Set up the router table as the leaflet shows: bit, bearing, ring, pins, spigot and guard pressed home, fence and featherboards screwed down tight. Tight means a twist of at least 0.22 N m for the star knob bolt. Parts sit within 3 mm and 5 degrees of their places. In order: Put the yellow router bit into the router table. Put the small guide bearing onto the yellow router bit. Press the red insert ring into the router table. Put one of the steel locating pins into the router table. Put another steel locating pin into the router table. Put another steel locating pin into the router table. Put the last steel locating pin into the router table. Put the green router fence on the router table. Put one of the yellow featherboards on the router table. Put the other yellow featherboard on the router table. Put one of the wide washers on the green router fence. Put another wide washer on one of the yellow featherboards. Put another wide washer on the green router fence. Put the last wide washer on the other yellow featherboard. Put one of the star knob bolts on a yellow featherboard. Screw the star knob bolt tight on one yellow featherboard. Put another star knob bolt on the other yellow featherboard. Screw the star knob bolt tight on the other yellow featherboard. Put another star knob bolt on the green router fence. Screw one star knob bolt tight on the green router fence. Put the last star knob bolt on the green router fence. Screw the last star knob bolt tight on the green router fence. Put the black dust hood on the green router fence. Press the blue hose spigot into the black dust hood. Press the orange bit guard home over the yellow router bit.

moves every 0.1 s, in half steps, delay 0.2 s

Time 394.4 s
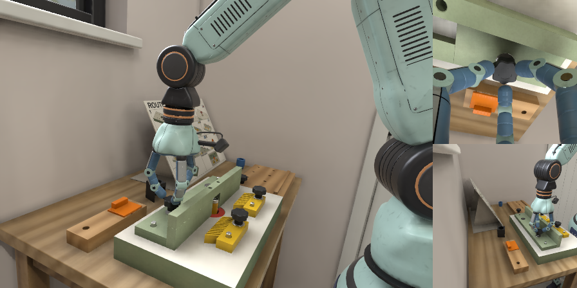C514 R484558374500600500446500416024t500479645i517510645m483510645e550441358

R500510500500518500500t500504499i495497498m505497498
R500510502500564500500t500497501i501501501m499502501
R500510502500596500500t500496502
R500510500500612500500t500495502i501502501m498501501
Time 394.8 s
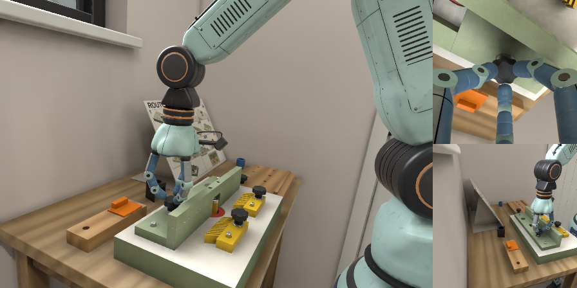C514 R484558373500600500448500415022t500483645i518509646m483510646e550441358

R500510500498618498500t500494503i501502502m497501502
R500510500498618498500
R500510500500614500500t500493503i501503502
R502510500500614500500t500493503
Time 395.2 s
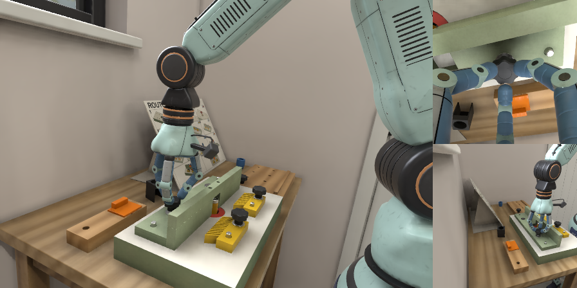C514 R484558374500600500404500472024t500482645i518509646m482511647e549441358

R502510500500618500500t500493503m501499499
R500510500500618500500t500492503i501503501
R500510500500618500500
R502508500498616500500
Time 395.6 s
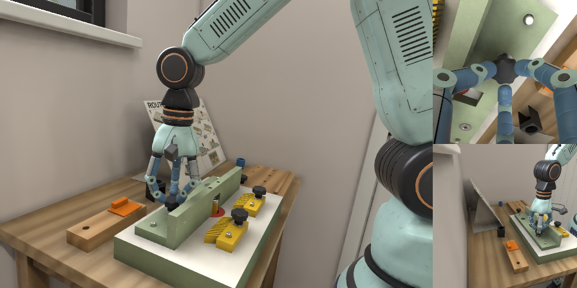C514 R484559374500600500417500555026t500480646i519510647m481511647e549441358

R502508500500616500500
R502506500500616500500t500501500i499501500m501498500
R500502498500616500500t500504499i498500499
R500498498500602500500t500505499
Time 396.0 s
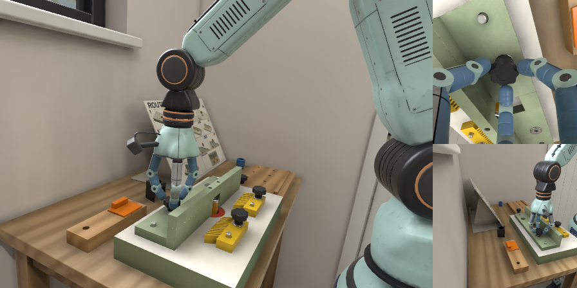C514 R484560374500600500488500599033t500473649i520513648m482512647e549441358

R500492498500580500500t500505498i497499499m501496500
R500490500500520500500t500506497i497498498m501496499
R500494500500448500500m501496499
R500498500500404500500t500501499i500499499m500500499
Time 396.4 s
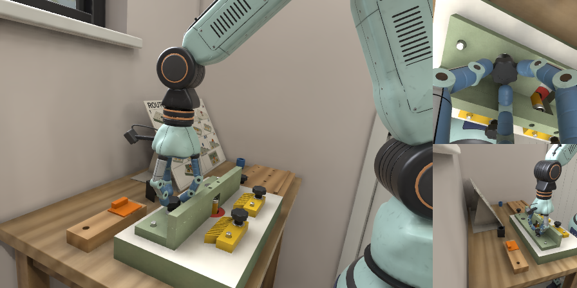C514 R484558374500600500550500587029t500477647i519512647m481511647e550441358

R498500500500392500500i501499500m500501500
R500500500500392500500t500499501
R500500500500392500500
R500500500500392500500
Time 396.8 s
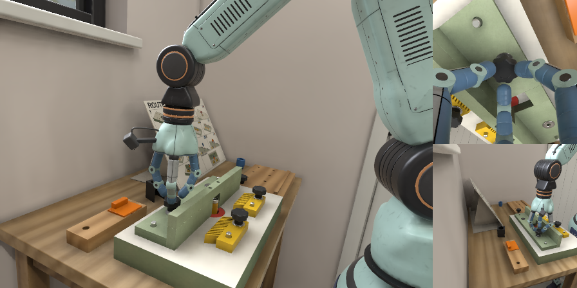C514 R484558374500600500483500598025t500480646i518511646m482510646e550441358

R500500500500392500500
R500500500500392500500
R500500500500392500500
R500500500500390500500
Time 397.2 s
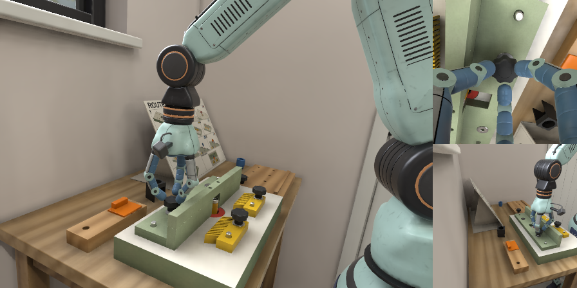C514 R484558374500600500416500554026t500479647i518510646m482510646e550441358

R500502500500392500500
R500502500500392500500
R500500500500392500500
R500500500500392500500
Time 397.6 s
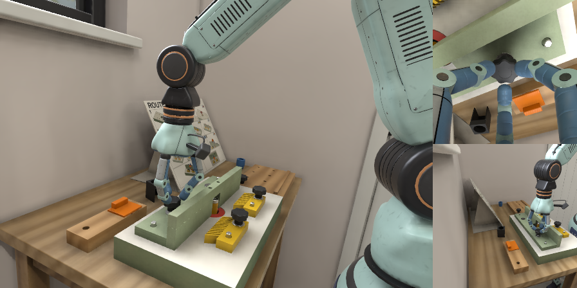C514 R484558373500600500403500474026t500479647i518510646m482510646e550441358

R500502500500392502500
R500504500500420502500
R500502500502464500500
Rm500501500
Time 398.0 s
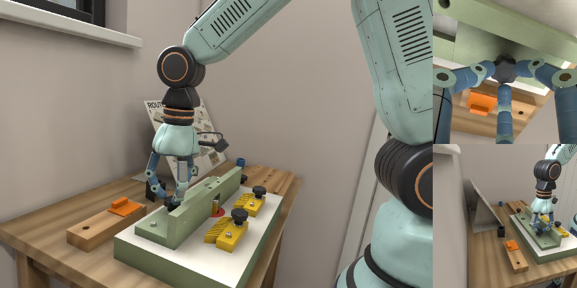C514 R484558374500600500451499413026t500479647i518510646m482510646e550441358

hold
hold
R500504500500516500500
R500508500500540500500
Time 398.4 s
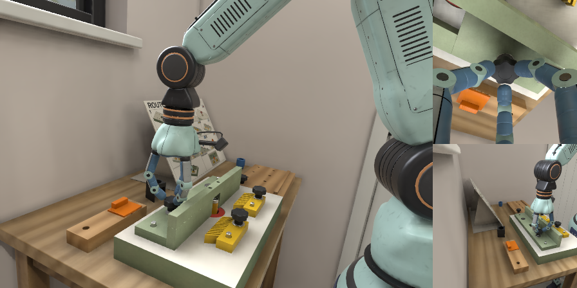C514 R484558374500600500458500409026t500479647i518510646m482510646e550441358

R500510500498570500500m500501501
R500508500498598500500i499501501m499500501
R500508500500614498500
R500508500500620498500i499502501
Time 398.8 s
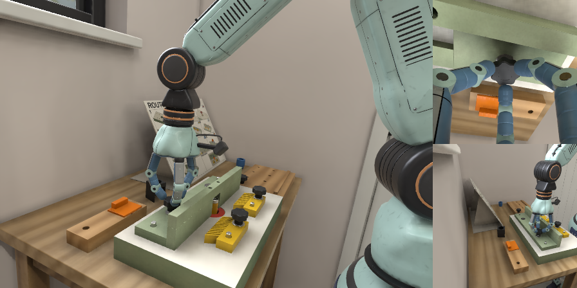C514 R484559374500600500427500432026t500479647i519509646m482511646e549441358

R500508500500620500500
R500508500500620500500i498502501m499499501
R500508500498618500500
R500508500498618500500i498502501
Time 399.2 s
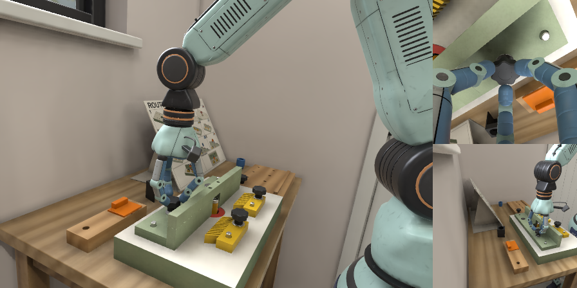C514 R484559374500600500401500514026t500479647i519510646m482511646e549441358

R500508502500620500500m499499501
R500508500500620498500i498503500
R500508500498618498500
R500508502498620500500
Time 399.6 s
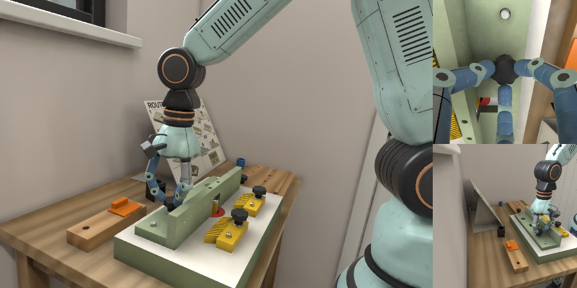C514 R484559373500600500449500586026t500479647i518510647m482510647e549441358

R500504502500604500500
R500496500500578500500i499503500
R500494500500518500500
R500498500500442500500i500501500
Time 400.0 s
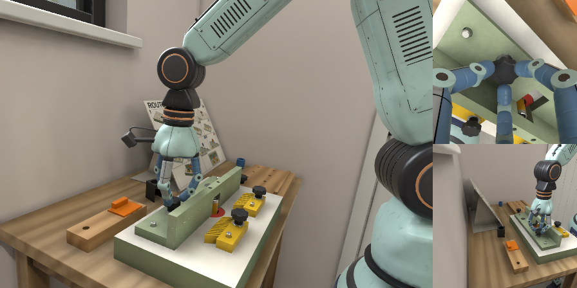C514 R484559374500600500527500596027t500478647i518511647m481510647e549441358

R500500500500396500500i501498500m501500499
R500500500500384500500
R500500500500382500500i501498500
R500500500500382500500
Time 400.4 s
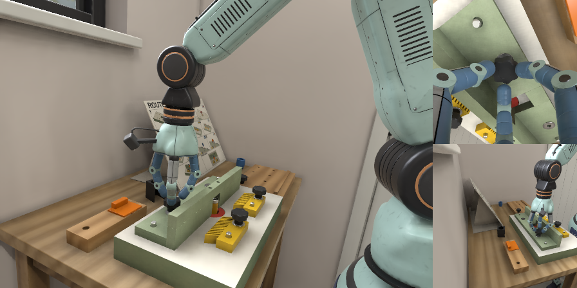C514 R484558373500600500481500598026t500479647i517512647m481510647e550441358

R500500500500384500500
R500500500500384502500
R500500500500382502500
R500500500502384500500
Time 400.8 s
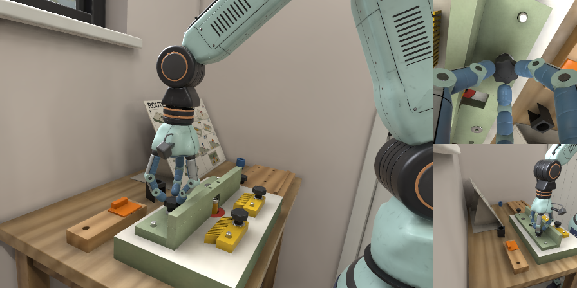C514 R484558373500600500412500547026t500479647i518511647m482510647e550441358

R500500500502384500500
R500500500500384500500
R500500500500382500500
R500504500502382500500
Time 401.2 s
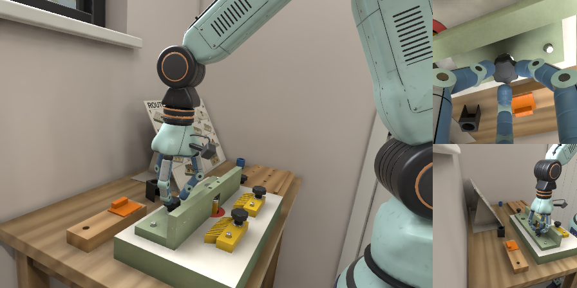C514 R484558373500600500408500460026t500479647i518511647m482510647e550441358

R500508500502428500500
R500510500500502500500
R500510500498562500500m500501500
R500508500500598500500
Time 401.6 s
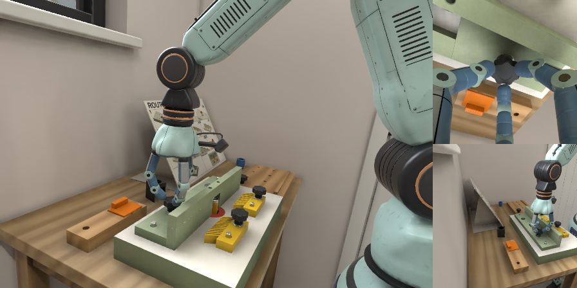C514 R484559374500600500449500414026t500479647i518511647m482510646e549441358

R500508500500616498500
R500508500498620500500
R500508500500620500500
R500508500500620498500m499500501
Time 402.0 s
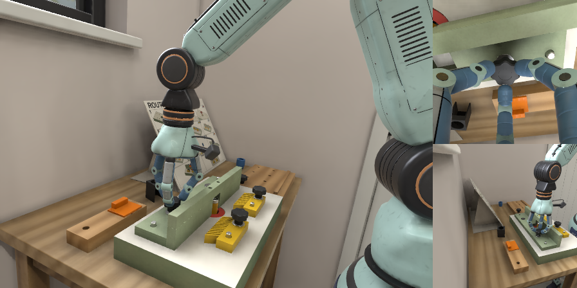C514 R484559374500600500405500470026t500479647i519510646m482511646e549441358

R500508500498622500500i498501500
R500508500498620500500
R500508500500620500500
R498508500500620498500m499500501
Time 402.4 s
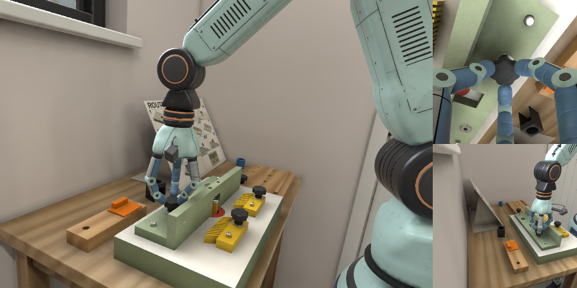C514 R484559374500600500417500555026t500479647i519510646m482511646e549441358

R500508500500620500500
R500508502500620500500i498501500
R500502500498604500500t500501500
R500496500498580500500
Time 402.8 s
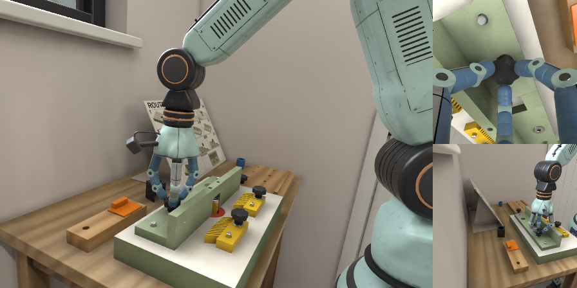C514 R484559373500600500491500600026t500479647i519510646m482510646e549441358

R500496502500552500500i498502500m499500501
R500496500
R500498500500506500500i501500500m501500500
Ri501499500m501500499
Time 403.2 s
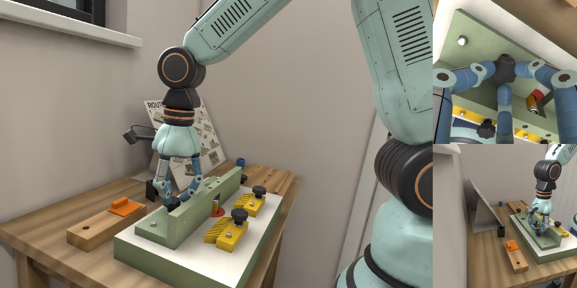C514 R484558374500600500541500591026t500479647i517512646m481511647e550441358

hold
R500500500500468500500
R500500500500420500500
R500500500502392500500
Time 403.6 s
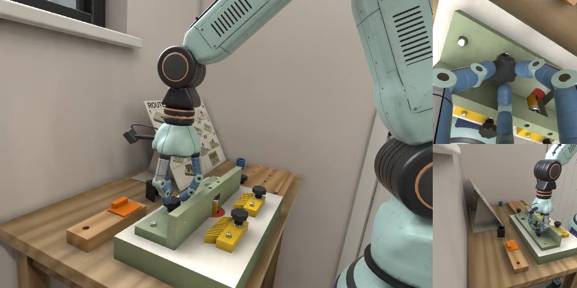C514 R484558374500600500539500592026t500479647i518511647m482511647e550441358

R500500500502382500500
R500500500500382500500
R498500500500384500500
R500500500500382500500
